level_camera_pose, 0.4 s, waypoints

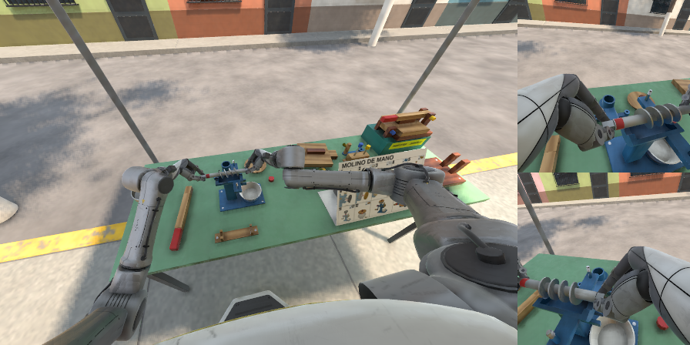R -47 554 498, -63 76 -13, -20 0 98, 0, tips 17 40 134, 17 62 135, 7 48 68, -11 47 60. L -236 554 460, 62 77 13, 21 0 -98, 0, tips 17 -38 134, 17 -60 136, 7 -48 68, -11 -47 60. Base. Head -12 49. Camera 758, 0 76 66, 100 0 0
R488638374437576487480500598000t500500500i500500500m500500500r500500500 L441639365562577513521500402000t500500500i500500500m500500500r500500500 B500500500 E500500

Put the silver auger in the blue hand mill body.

R489642374437576488480499598001t503531486i506469483m500499500r500499500 L441642365562577514520501402000t504468485i507533483r500501500
